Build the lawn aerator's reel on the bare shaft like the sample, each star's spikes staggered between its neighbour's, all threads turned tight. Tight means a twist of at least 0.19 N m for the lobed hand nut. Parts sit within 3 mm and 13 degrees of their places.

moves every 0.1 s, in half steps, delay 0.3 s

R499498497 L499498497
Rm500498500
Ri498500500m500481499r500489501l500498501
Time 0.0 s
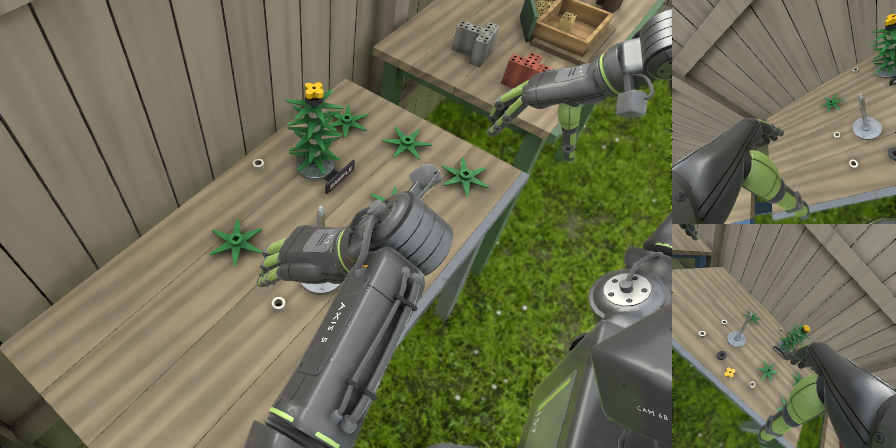C553 R578636396499600500413499549096t515488623i521606624m504606625r487607622l472604602e659635386 L498644336500600501588500452096t515512623i521394624m504394625r487393622l472396602e488611255

Ri496500500m500456485r500458494l502476507
Ri495500500m502445462r502437467l506446496
Rm502459456r503449447l507439468
Ri498500500m502482469r502476456l505461455
Rr501496479l501489465
Rm500499493l500501483
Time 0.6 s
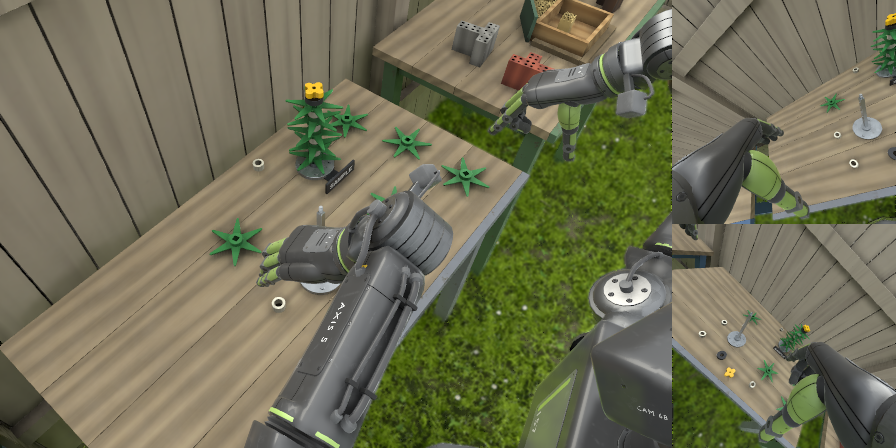C553 R578637396499600500413499549076t515488623i517605624m505553600r488551603l476563606e659635386 L498643336500600501588500452096t515512623i521394624m504394625r487393622l472396602e488611255

Rr500500498
Rr500501496l501500497 Lm500502500
Li498500500m500519499r500511501l500502501
Rr500500498 Li496500500m500544485r500542494l502524507
Rr500500499 Li495500500m501555462r502563467l506554496
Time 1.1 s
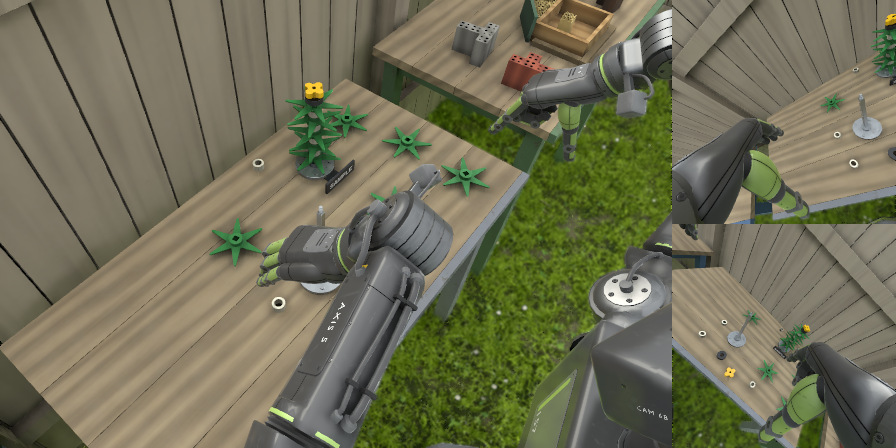C553 R578637396499600500413499549072t515488623i516605624m506544575r490539569l478539561e659635386 L498643336500600501588500452096t515512623i521394624m504394625r487393622l472396602e488611255

Lm502541456r503551448l507561468
Li498500500m502518469l504538454
Lm501504487l502511463
Lm501501494l500500484
Lm500500495r500500495l501500494
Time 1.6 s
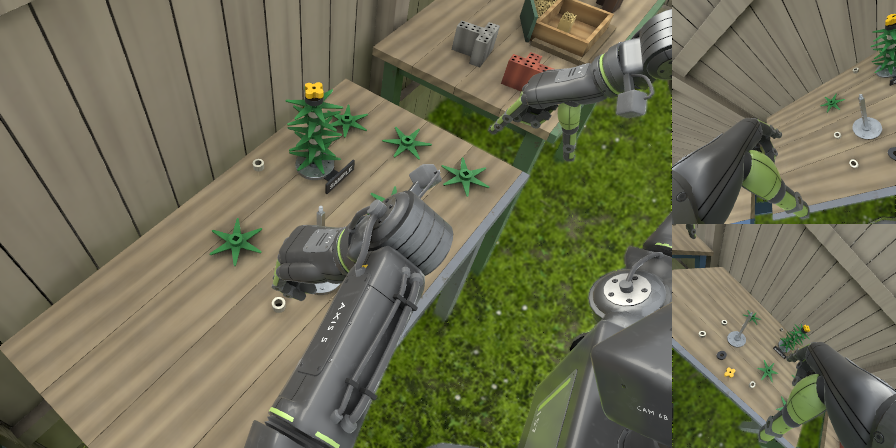C553 R578637396499600500413499549072t515488623i516605624m506543575r490540566l479539560e659635386 L498643336500600501588500452072t515512623i516396624m505454585r490460581l478459587e488611255

B502496501
Lr500499497 B507487504
B513475507
B519463510
B523455512
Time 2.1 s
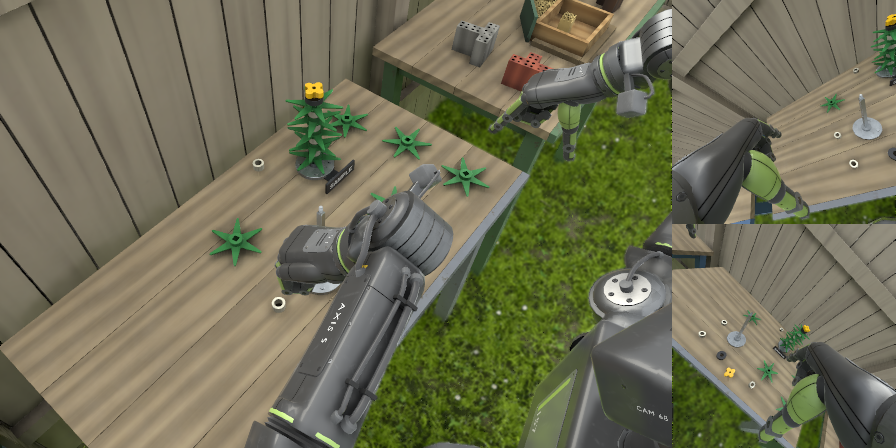C553 R578636397499600500413499549072t515488623i516605624m506543575r490540566l479539560e659635386 L497643336500600501588500452072t515512623i515394624m506456574r490460567l479461559e488611256

B526451514
B527450514
B525454513
B521460511
B515470509
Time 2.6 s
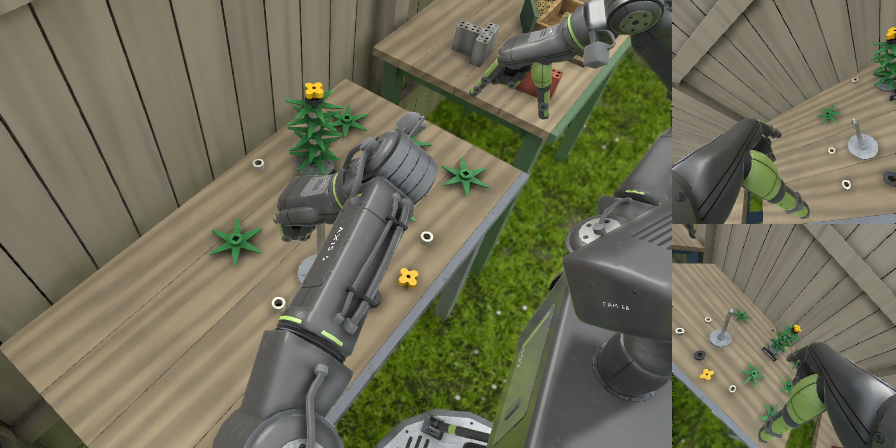C553 R573637423499600500411499545072t515488623i516605624m506543575r490540566l479539560e655636412 L496644359500600500590500456072t515512623i515394624m506456574r490460567l479461559e489611274

B509482506
hold
hold
hold
hold
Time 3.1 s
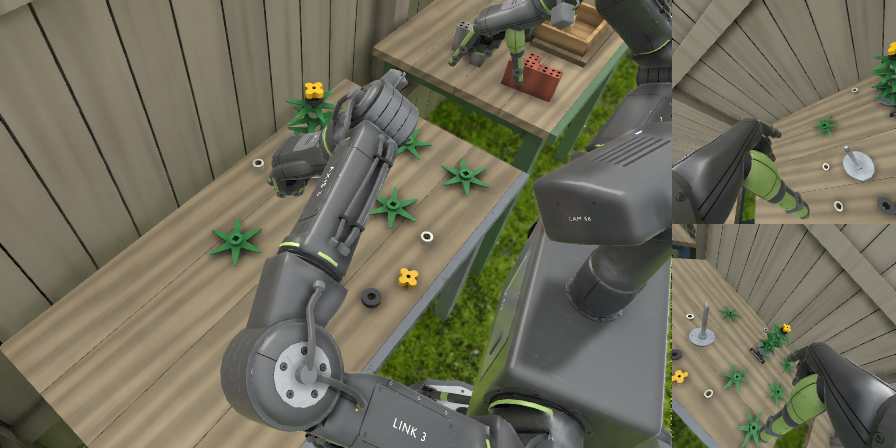C553 R568637441499600499409499542072t515488623i516605624m506543575r490540566l479539560e650635436 L493644375500600500591500459072t515512623i515394624m506456574r490460567l479461559e490611291

hold
hold
hold
hold
hold
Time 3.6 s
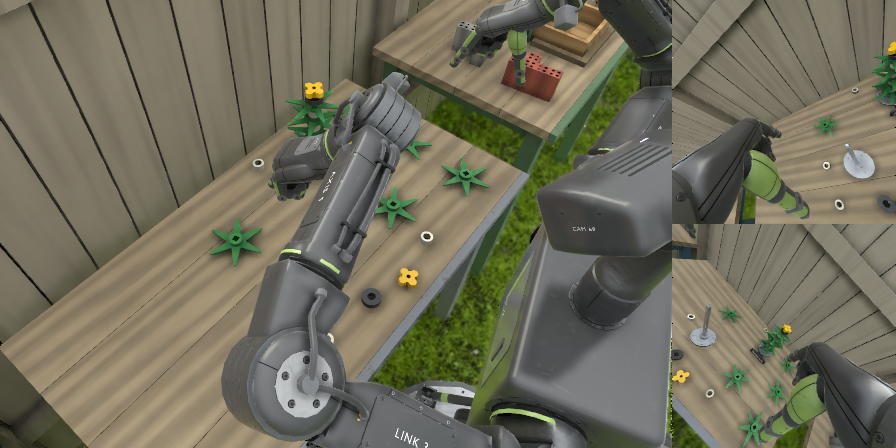C553 R569637440499600500409499542072t515488623i516605624m506543575r490540566l479539560e650636436 L493643374500600501591500459072t515512623i515394624m506456574r490460567l479461559e490611292

hold
R498506503t500508502i500493502 L502508497t500492502i500507502
R495514511497500501500t500512501i500489501 L503522495503500499500t500488501i500511501
R492528521496502502500t500511501i500488501 L502542489507502497500t500489501i500512501
R491542530495504504500t500511500i500488500 L503562483510502495500t500489500i500512500
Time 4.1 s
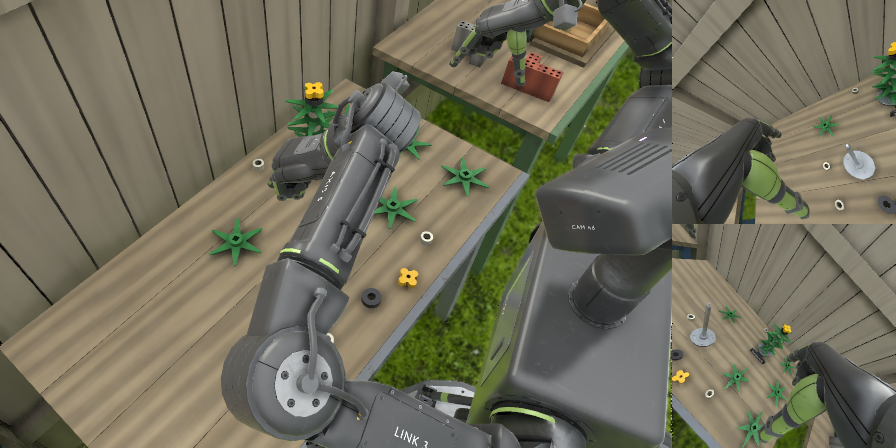C553 R569637440499600500409499542072t515488623i516605624m506543575r490540566l479539560e650635436 L493644373500600501591500459072t515512623i515395624m506456574r490460567l479461559e490611292

R487558541492504505500t500511500i500489500 L506584478513502494500t500489500i500512500
R484570549491504504500t500506500i500494500m500500499l500500499 L508600475514504492500t500488500i500512500
R485578556490506505500t501522498i501478498m500500497r500501498l500500498 L509608473515504490500t500489500i500511500e470560461
R483582560491506506500t500504500i500494500m500500499r500501500l500500499 L509610473515504490500t500491500i500505500
R484582561491506506500t501522497i501479497m500500498r500500498l500500499 L509608473516502493500t500497500i500504500
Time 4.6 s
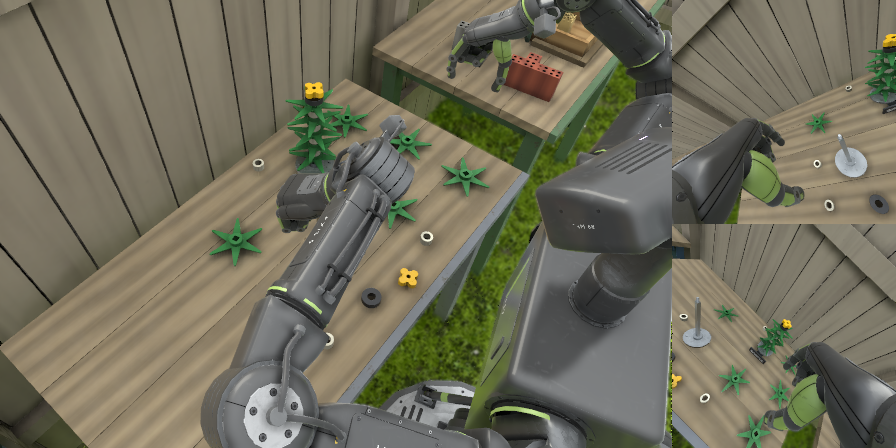C553 R566648448496600494410499544043t515506625i516586625m506543575r490540566l479539560e652642436 L495660370504600509590501457043t515493625i516415625m506456574r490460567l479461559e484619287

R483580560491506506500t499492500i499510500m500500502r500500501l500500501 L509608473516502493500t500498500
R483582560490506505500 L509610473517504492500t500498500i500505500r500500499
R484582558490506505500i499514501 L508608475515504490500t501487498i501515498m500500498r500500497l500499498e490582459
R484582558491506506500 L511608474514504492500t500499500i500499500m500501500r500500499l500499500e496584460
R483582560491506506500 L510604476516504493500i499495500m500500501l500500501
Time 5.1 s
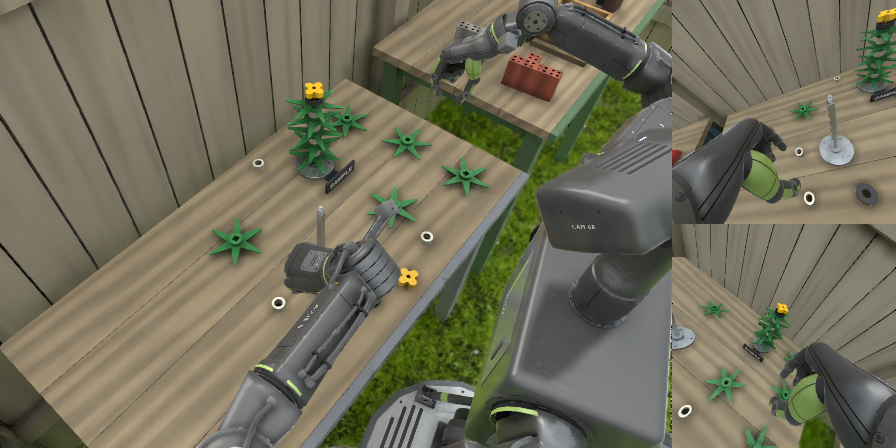C553 R561671465490598485412499548024t515519624i516574625m506543573r490540565l479539559e655644433 L497690364511597523589500455029t515484625i516424625m506456574r490460567l479461559e477638276

R484580561491506506500 L508590479513502494500r500500501e507574465
R484580561491506506500 L505574484509502496500e508554475
R483582560491506506500 L503550490
R484582558490506505500 L501530494t500497500i500501500
R485578556490506505500 L499512497t500498500i500502500
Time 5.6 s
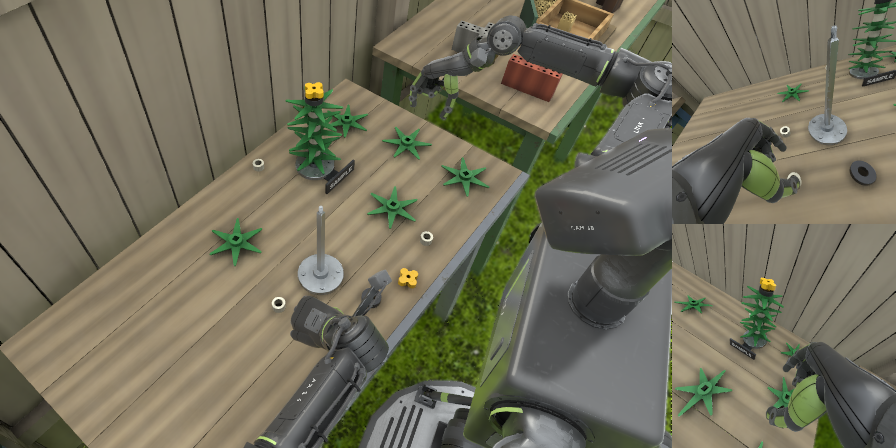C553 R557694481484596476415499553039t515510624i515583625m506543575r490540566l479539559e649647439 L500717359519592534588500452027t515482625i515424625m506456574r490460566l479461560e476661264

R485574552491504506500
R487566541495504504500
R491554530498504503500 L499498497501500498500
R496536514499502502500
R500522504
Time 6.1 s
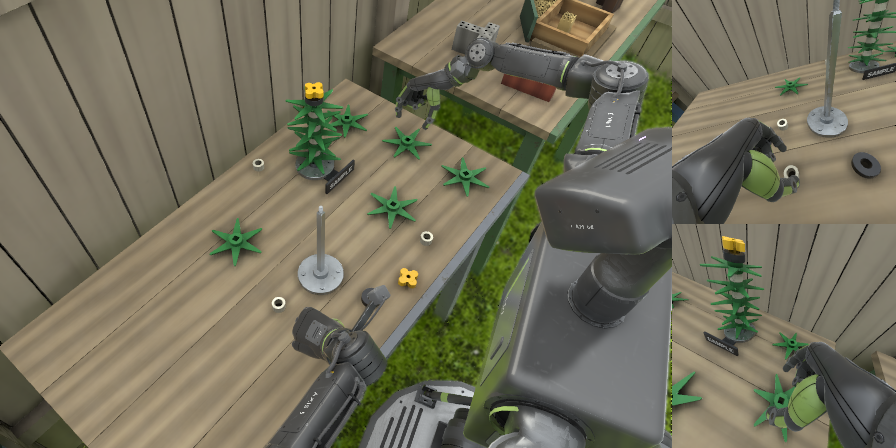C553 R552716496478592468417500556039t515510624i515583625m506543575r490540566l479539559e637653447 L500723358519592535587500451025t515481625i515425625m506456575r490460566l479461560e477667262

hold
R501500498
hold
hold
hold
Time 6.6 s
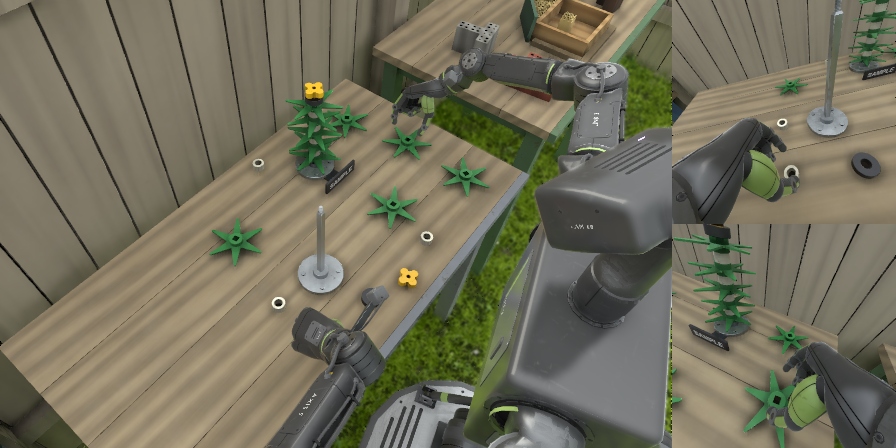C553 R551724500477592467418500557039t515510624i515583625m506543575r490540566l479539559e631656450 L500723358520591536587500451025t515481625i515425625m506456575r490460566l479461560e477667262

hold
R500494496 L499496497
hold
R500494496
hold
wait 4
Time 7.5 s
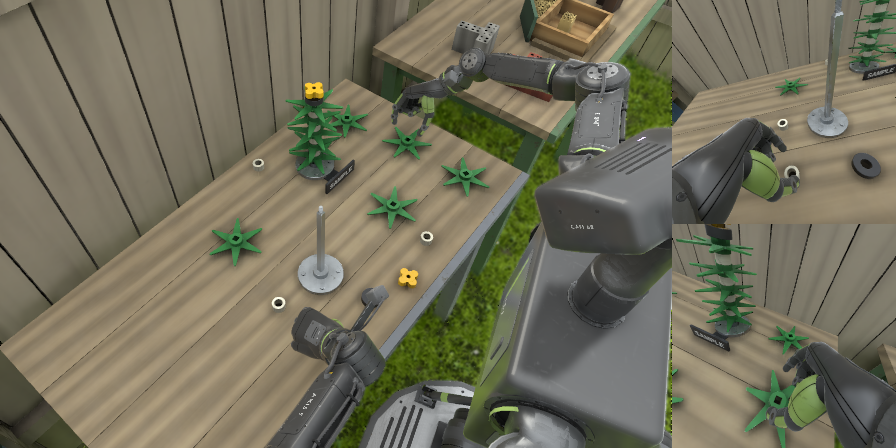C553 R551723499477592467418500557039t515510624i515583625m506543575r490540566l479539559e631656450 L500723358520591536587500451025t515481625i515425625m506456575r490460566l479461560e477666262

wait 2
R503504499 L502506497
R505512499499502502500 L502516497
R509522496 L502526497500498500500
R511526497500502500500 L502530497
R508528498500502500500 L503530495
R504526498 L500528496
R500522496 L499524497
R499516497 L501518498e501508505
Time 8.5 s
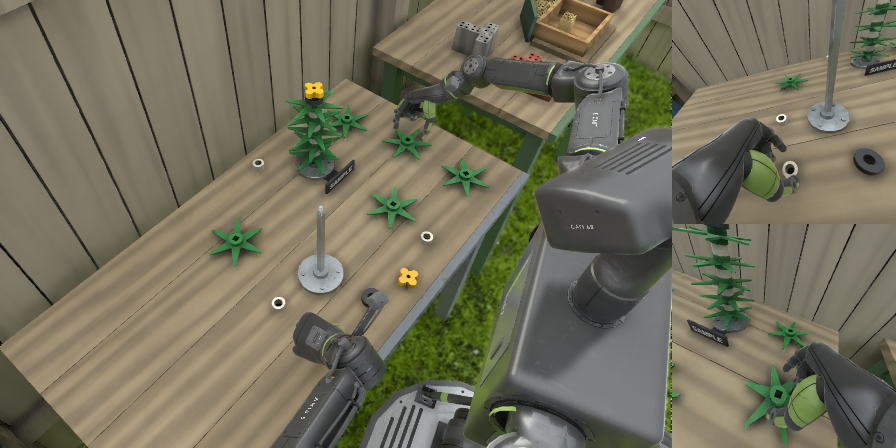C553 R553728499476591467419500558039t515510624i515583625m506543575r490540566l479539559e631656450 L500728358520591536588500452025t515481625i515425625m506456575r490460566l479461560e478670262

R501508498 L501508498
hold
hold
hold
L499500497
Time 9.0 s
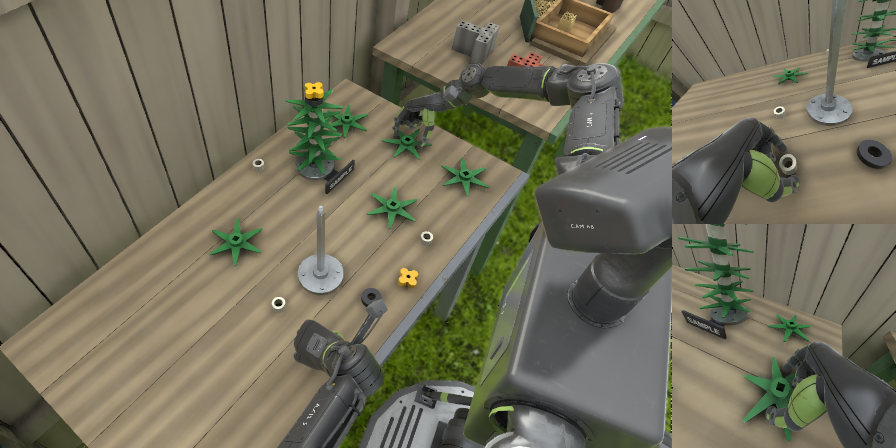C553 R553734499476591467419500559039t515510624i515583625m506543575r490540566l479539559e629657451 L500734358520591536588500452025t515481625i515425625m506456575r490460566l479461560e479674262

L499502497
L501504498
L501504498
L501504498
L501504498
L501506498
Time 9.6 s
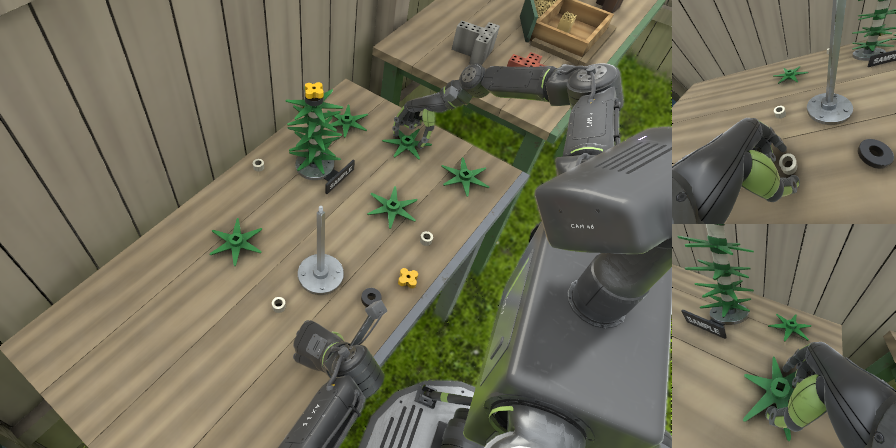C553 R553734499476591467419500559039t515510624i515583625m506543575r490540566l479539559e629657451 L500735358520591536588500452025t515481625i515425625m506456575r490460566l479461560e479674262

L501506498
L501504498
L501498498
hold
hold
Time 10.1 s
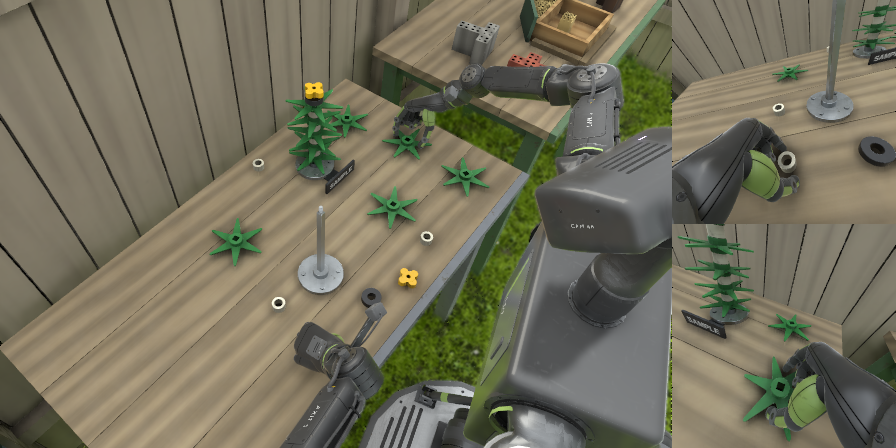C553 R553734499476591467419500559039t515510624i515583625m506543575r490540566l479539559e629657451 L500736358520591536588500452025t515480625i515425625m506456575r490460566l479461560e479675262

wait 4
R501498498
R501500498
R499504497
R499504497
R501504498
R501504498
hold
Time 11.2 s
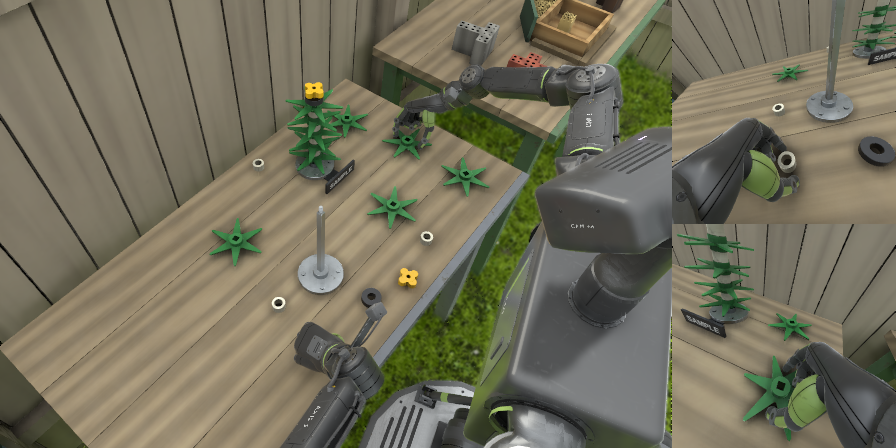C553 R553735499476591467419500559039t515510624i515583625m506543575r490540566l479539559e629658451 L500736358520591536588500452024t515480625i515425625m506456575r490460566l479461560e479676262

R499502497
R501504498
R501504498
R501502498
R499502497
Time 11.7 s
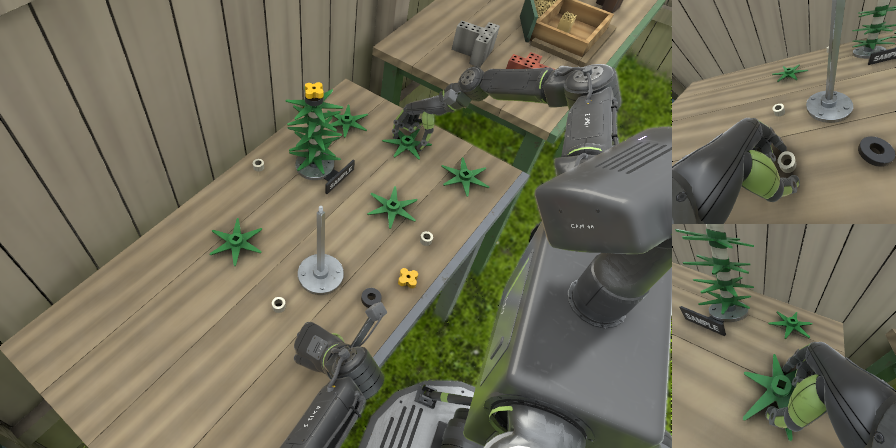C553 R553736499476591467419500559039t515510624i515583625m506543575r490540566l479539559e628658451 L500736358520591536588500452025t515480625i515425625m506456575r490460566l479461560e479676262

R499504497
R501496498
hold
R499496497
hold
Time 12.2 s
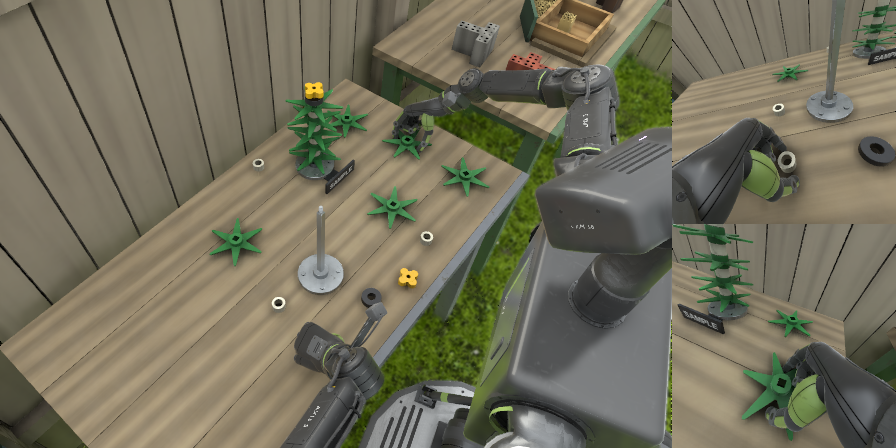C553 R553738499476591467419500559039t515510624i515583625m506543575r490540566l479539559e627659452 L500736358520591536588500452025t515480625i515425625m506456575r490460566l479461560e479676262

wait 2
R498498499 L499498497
R497498501t500506500i500495500 L497496498t500495500i500505500
R497498501
Ri500495500 Lt500495500
Rt500504500i500495500 Lt500495500i500505500
Rt500499500i500495500 Lt500495500
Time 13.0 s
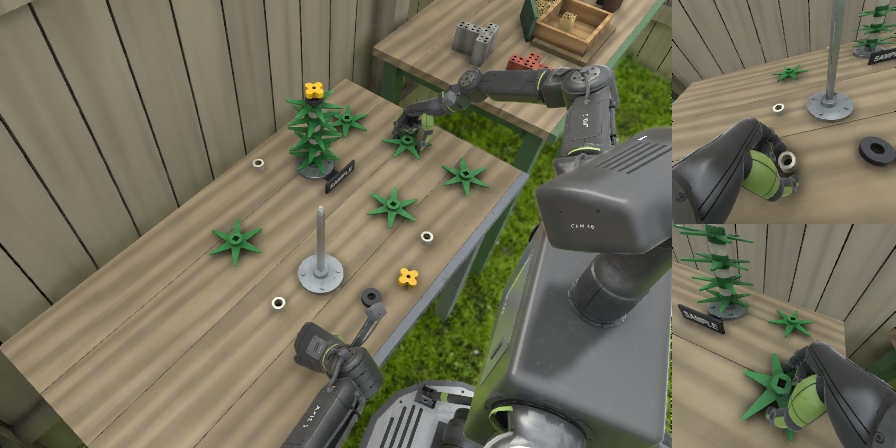C553 R553738499476591467419500559038t515510624i515582625m506543575r490540566l479539559e627659452 L500736358520591536588500452023t515480625i515426625m506456575r490460566l479461560e479675262

Ri500495500 Lt500495500i500505500
Rt500502500i500498500 L501498498500502500500t500495500i500505500
Rt500508499i500495499m500500498r500500498l500500499 Lt500499500i500501500
Rt500512499i501492499m500500497r500500497l501500497 Lt500495498i501505498m500500499r500500499l500500499
Rm500500497 Lt500490497i501509497m500500497r500500497l500500497
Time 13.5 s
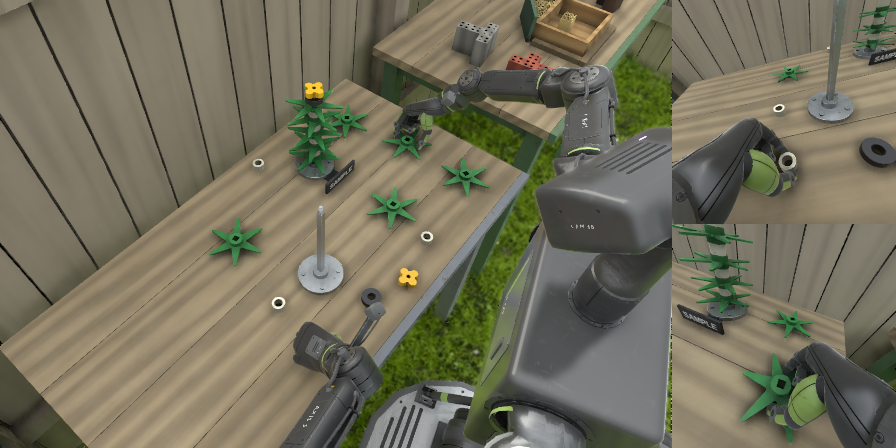C553 R553738500476591467419500559032t515513624i515576625m506543575r490540566l479539559e627659452 L500736358520591536588500452012t515472625i515433625m506456575r490460566l479461560e479675262

Rt500511499i501490499m500500497r500500497l501501497 Li501510497l501500497
Rm500500497r500500497l501501498 Lt501490497m500500497r500500497
Ri501489498m500500497l500500498 Lm500500497r500500497l501499497
Rm500500497r500500497l500500498 Lm500500497
Lt501491498m500500497r500500497l500500498
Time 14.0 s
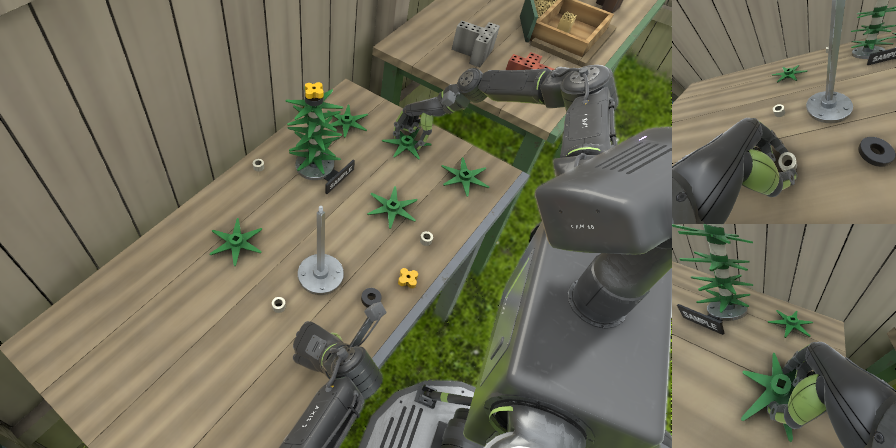C553 R553738500476591467419500559028t516516624i515575625m506544571r490540563l479539556e627659452 L500736358520591535587500451010t515471624i515434625m506456572r490460563l479461557e479675262

R501496498m501500497r500501497l500501498 Lm500500497r499500497l500500498
R501490498
R501480498m500500497r500501498l500501498 Lm500500497r500499498l500499498
R499464497
R499452495 Lm500500497r500499498
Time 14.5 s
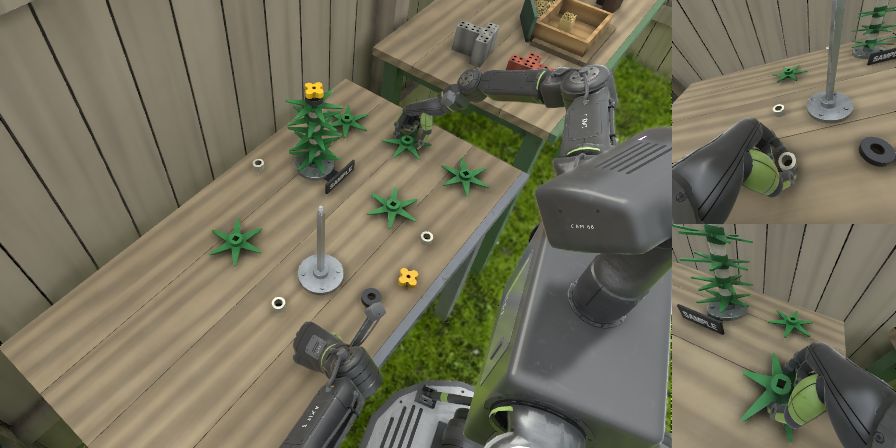C553 R553738500476591467419500559028t515516624i515574625m506544567r490541559l479540553e627659452 L500736358520591535587500451010t515471624i515434625m506456568r490460559l479460554e479675262

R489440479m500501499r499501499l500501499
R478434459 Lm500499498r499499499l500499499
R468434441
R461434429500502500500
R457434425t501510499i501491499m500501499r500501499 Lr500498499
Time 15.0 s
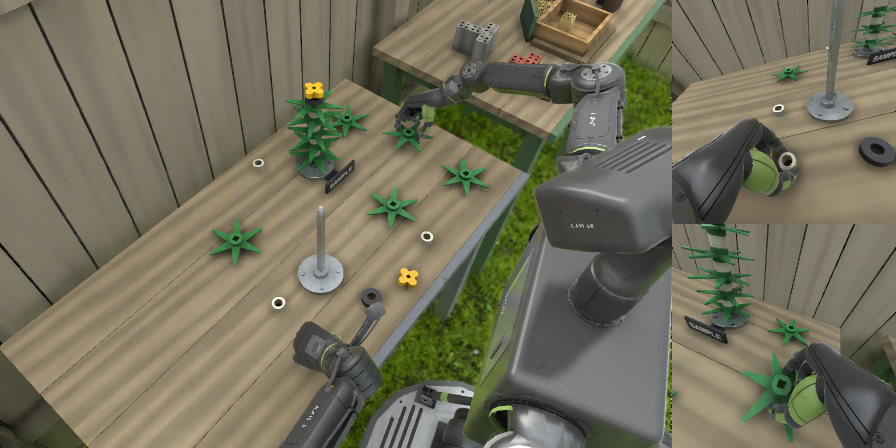C553 R551727497476591467419500559028t515516624i515574625m506544563r490542557l478542551e633655449 L500736358520591535587500451010t515471624i515434625m506456564r490459557l479459552e479675261

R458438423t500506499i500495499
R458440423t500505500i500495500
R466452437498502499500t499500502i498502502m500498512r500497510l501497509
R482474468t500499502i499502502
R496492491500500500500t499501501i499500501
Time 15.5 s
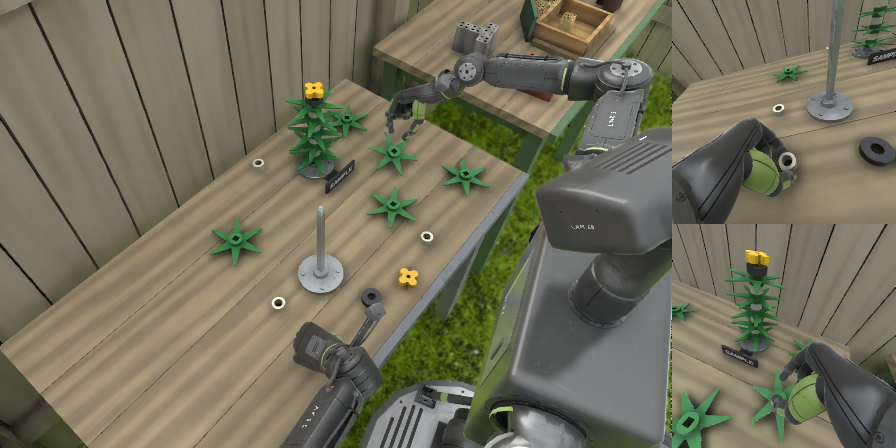C553 R541711480475591468420499560012t516527623i516563624m506545563r490543556l478542551e638651447 L500736358520591535587500451011t515471624i515434625m506455563r490457556l478459551e479675262

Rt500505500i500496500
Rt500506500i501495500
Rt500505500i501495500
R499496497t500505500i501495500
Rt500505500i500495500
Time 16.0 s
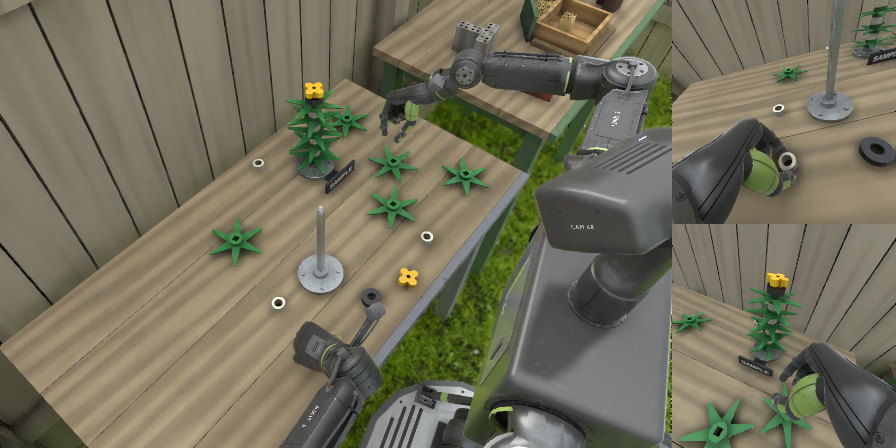C553 R537705472475591468420500560008t515530625i515562625m506543574r490540566l479539559e639650446 L500736358520591535587500451011t515471624i515434625m506455563r490457556l478459551e479675262

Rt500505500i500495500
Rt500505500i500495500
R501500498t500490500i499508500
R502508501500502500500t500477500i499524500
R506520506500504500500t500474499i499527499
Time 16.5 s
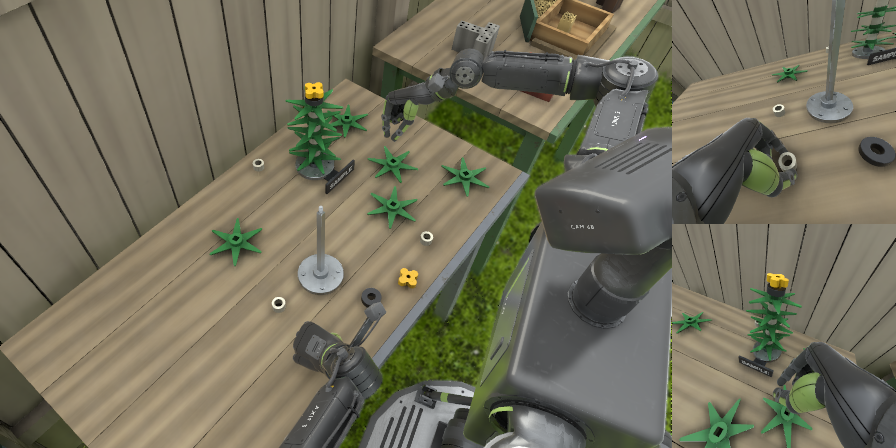C553 R537705472475591468420500560000t515539625i516554626m506543574r490540566l479539560e639650446 L500736358520591535587500451011t515471624i515434625m506455563r490457556l478459551e479675262

R509534512500508500500t500482499
R512550519500510500500
R514566523500512500500
R514570523500514500500
R513564517500512500500
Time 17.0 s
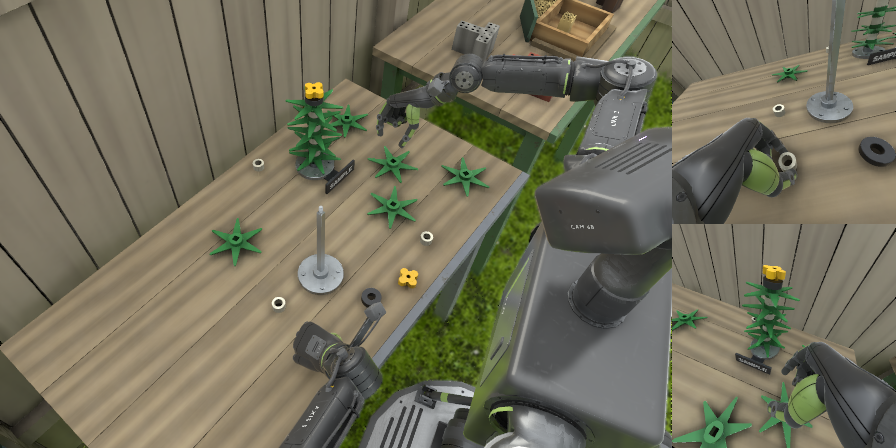C553 R538711474474591468423500563033t515514624i515580625m506543574r490540566l479539560e638651447 L500736358520591535587500451011t515471624i515434625m506455563r490457556l478459551e479675262

R508550510501508498500
R504534505
R502518501t500498500i500502500
hold
hold
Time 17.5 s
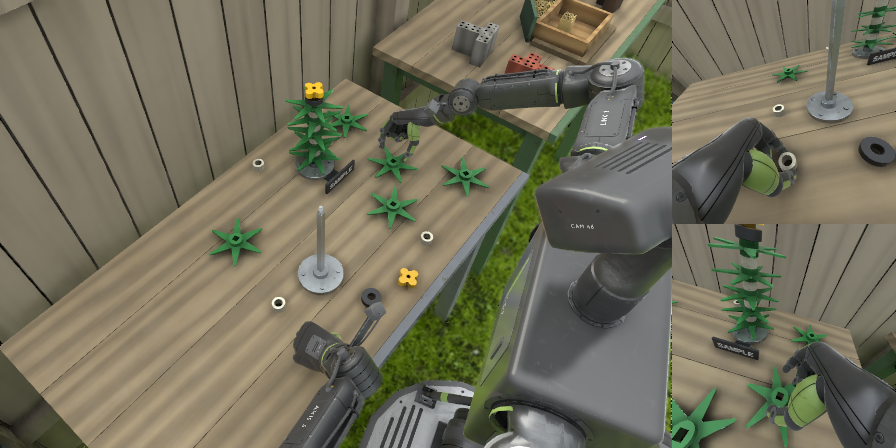C553 R541727479472591471429500570035t515512624i515581625m506543574r490540566l479539560e635652448 L500736358520591535587500451011t515471624i515434625m506455563r490457556l478459551e479675262

hold
hold
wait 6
R504504498501502503500
R505512499
R505518499500502500500
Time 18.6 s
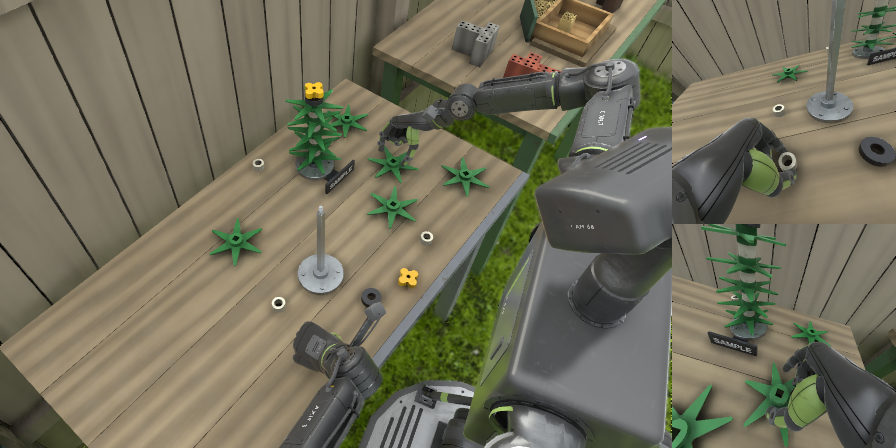C553 R541730480472591471429500570038t515510624i515583625m506543574r490540566l479539560e635653449 L500736358520591535587500451011t515471624i515434625m506455563r490457556l478459551e479675262

R504522498500502500500
R501522498
R499518497t500502500i500498500
R499512497t500507500i500494500m500500499r500501499l500500499
R501508498t500501500i500499500m500500499r500500501l501500500
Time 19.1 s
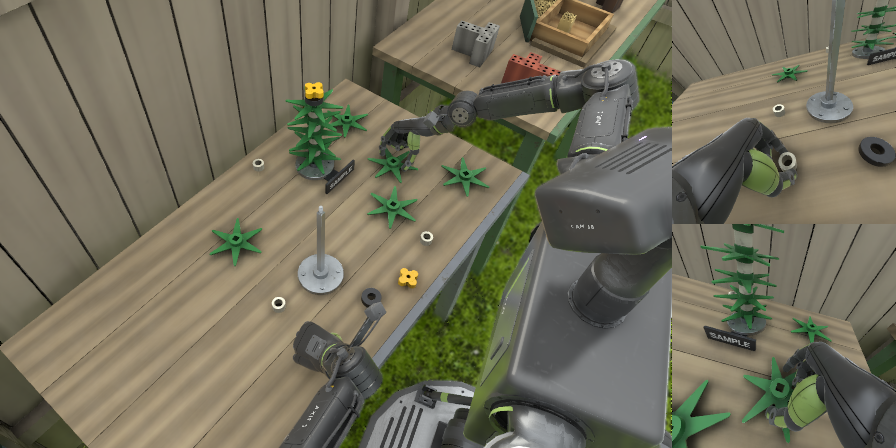C553 R542735480470591471430500571038t515510624i515583625m506543574r490540566l479539560e634654449 L500736358520591535587500451011t515471624i515434625m506455563r490457556l478459551e479675262

Rt500501500i500500501m500501500r500500501l501500500
Rt500499500i500502500m500500501r500500501l500500501
hold
Rt500505501i500495500
Rt500505500
hold
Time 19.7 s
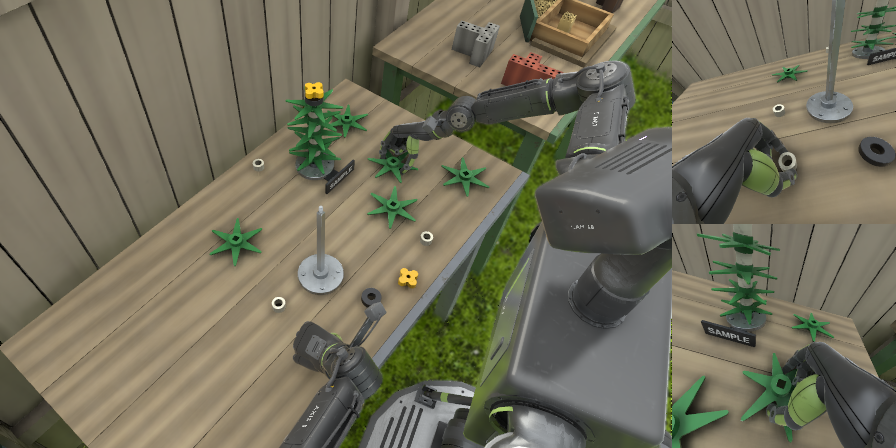C553 R542737480470591472430500571034t515513624i515580625m506544574r490540566l479539560e633655449 L500736358520591535587500451011t515471624i515434625m506455563r490457556l478459551e479675262

Rt499500500
Rt500503499i500495499m500500499r500500499l500500499
Rt500508499i501491499m500500497r500500497l501500497
Rt500511499i501490499
Ri501490499m500500497r500500497l501501497
Rt501511499i501490498m500500497r500500497l501500497
Ri501489498m500500497
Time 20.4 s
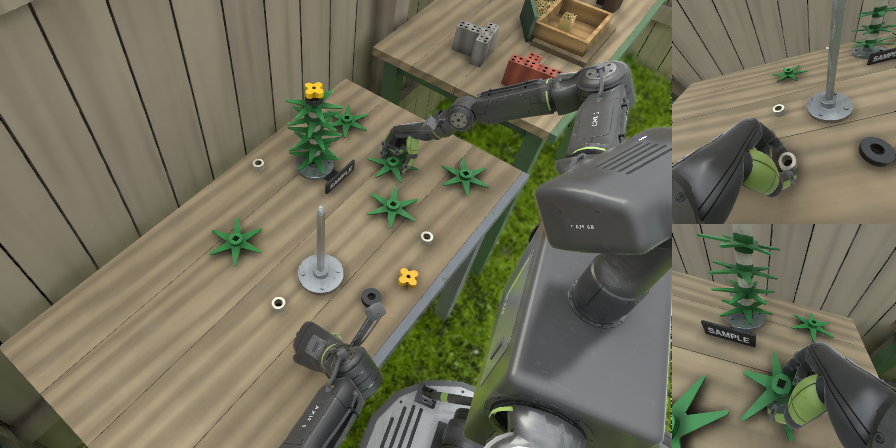C553 R542737480470591472430500571029t515516624i515575625m506544573r490540564l479539558e633655449 L500736358520591535587500451011t515471624i515434625m506455563r490457556l478459551e479675262

Rm500500497r500500497l500500498
hold
Rt500510499m500500497r500501497l500500498
R499494497
R499486497m500500497r500501498l500501498
R499470497
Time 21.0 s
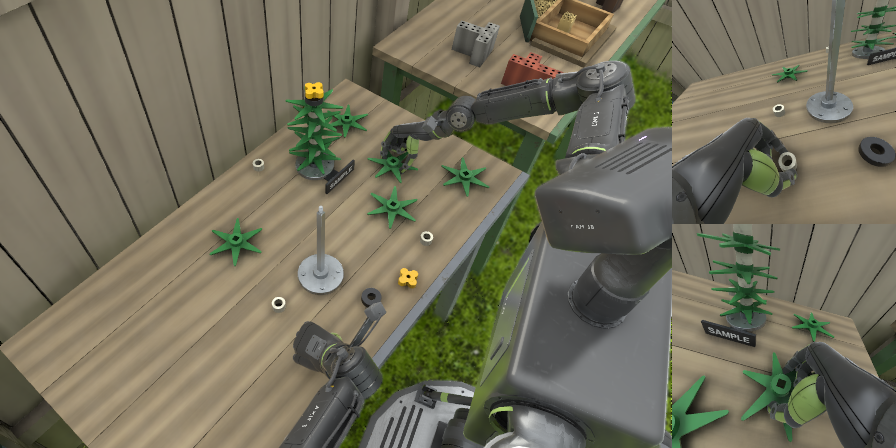C553 R542737480471591471430500571027t516517624i515575625m506544568r490540560l479540554e633655449 L500736358520591535587500451011t515471624i515434625m506455563r490457556l478459551e479675262

R499456497t501511498m500501498r500501498
R496444488
R484434469m500501498r500501499l500501499
R472428450500498500500
R462426435500496500500
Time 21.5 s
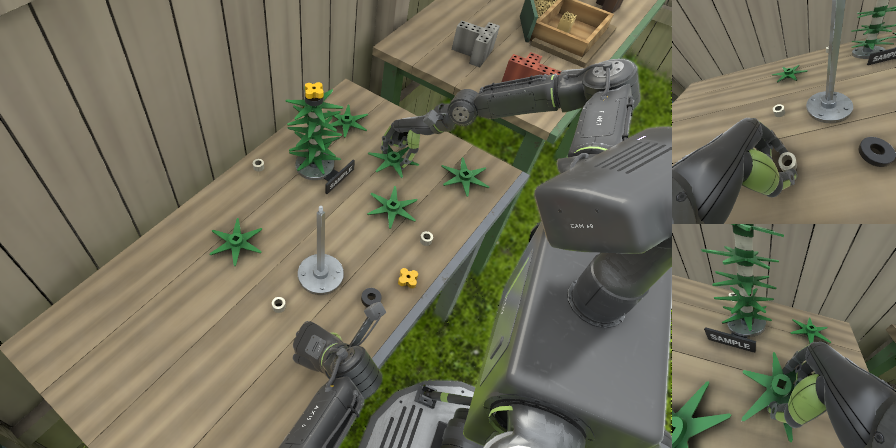C553 R542731480471591471430500571028t515517624i515575625m506544564r490541557l478540552e634653449 L500736358520591535587500451011t515471624i515434625m506455563r490457556l478459551e479675262

R458426427500496500500t502510499r499501499
R459428426500496500500
R457428425500496500500
R457428425500496500500
R459428426500496500500
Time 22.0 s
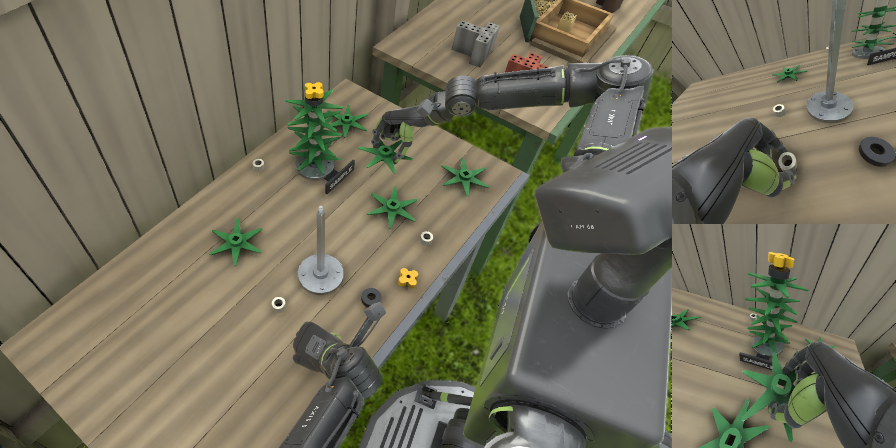C553 R533713465471591471428499570028t515517624i515574625m506545562r490542556l478541551e637650447 L500736358520591535587500451011t515471624i515434625m506455563r490457556l478459551e479675262

R459428426500494500500
R457430425
R455432424500496500500
R454434421500496500500e422518525
R454438418500494500500e411510523
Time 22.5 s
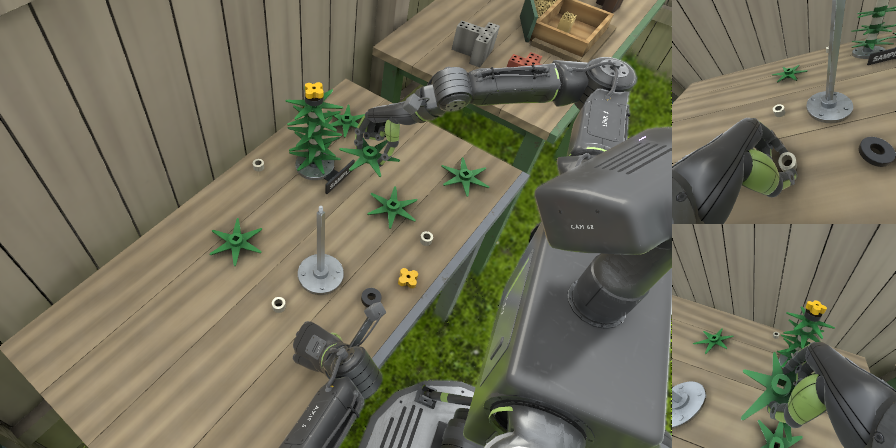C553 R520692443472591470426499567028t516517624i515574625m506545562r490543556l478541551e628655451 L500736358520591535587500451011t515471624i515434625m506455563r490457556l478459551e479675262

R452444417
R455450416500496500500
R458456423500496500500
R463466433500496500500
R472476450
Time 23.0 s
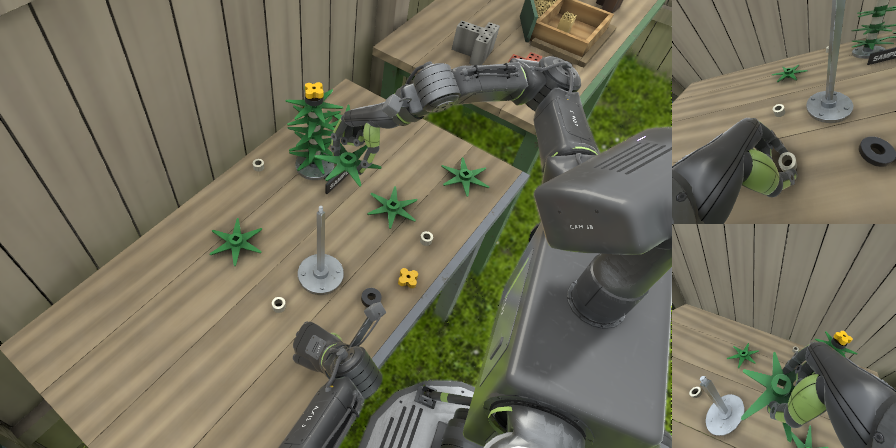C553 R507677421473591469423499564028t516517624i515574625m506545562r490543556l478541551e603658456 L500736358520591535587500451011t515471624i515434625m506455563r490457556l478459551e479675262

R483484466
R493492481
hold
hold
hold
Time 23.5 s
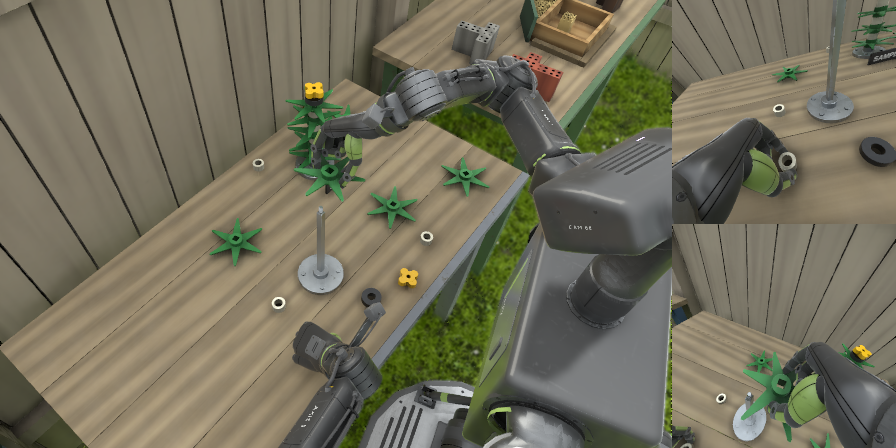C553 R500672410474591469422499563028t516517624i515574625m506545562r490543556l478541551e586657455 L500736358520591535587500451011t515471624i515434625m506455563r490457556l478459551e479675262

hold
hold
R503498499
hold
hold
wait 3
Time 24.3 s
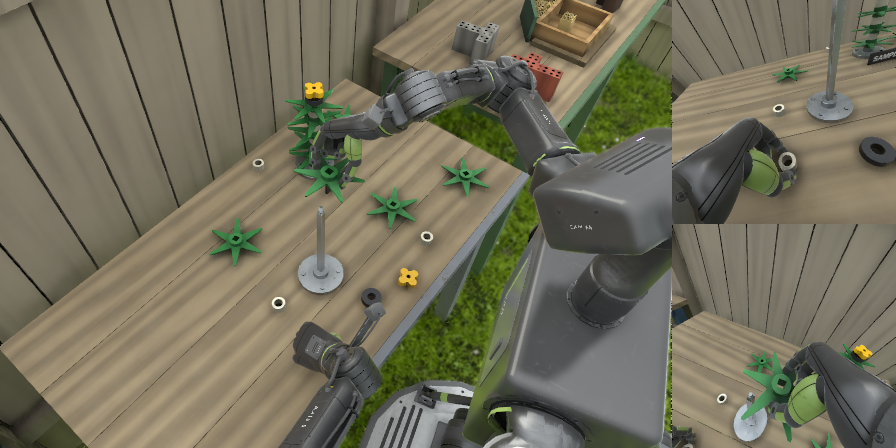C553 R501672410474591469422499563028t516517624i515574625m506545562r490543556l478541551e587658455 L500736358520591535587500451011t515471624i515434625m506455563r490457556l478459551e479675262

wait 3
R498500487
R495504478501500498500
R490512463501500494500
R486516454501500494500
R487516457503502495500
R490516466
R497516482501500498500
